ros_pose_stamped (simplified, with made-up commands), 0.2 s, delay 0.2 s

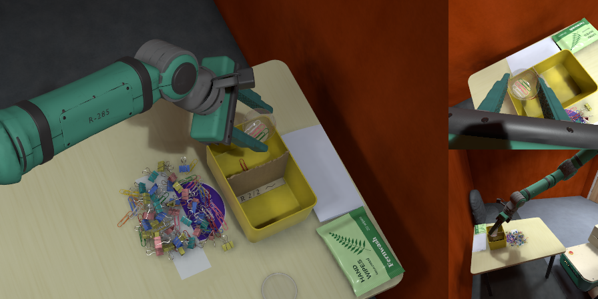R 743 -195 137, 58 -12 -80, -51 -82 -25, 56. Camera 371 -685 1224, 24 39 -89, 91 -41 7
pose: {position: {x: 0.7425, y: -0.1945, z: 0.1370}, orientation: {x: -0.902, y: 0.296, z: -0.312, w: 0.034}}
gripper: {position: 0.0557}

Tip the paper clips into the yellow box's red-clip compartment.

pose: {position: {x: 0.7431, y: -0.1942, z: 0.1377}, orientation: {x: -0.889, y: 0.322, z: -0.321, w: 0.059}}
gripper: {position: 0.0529}
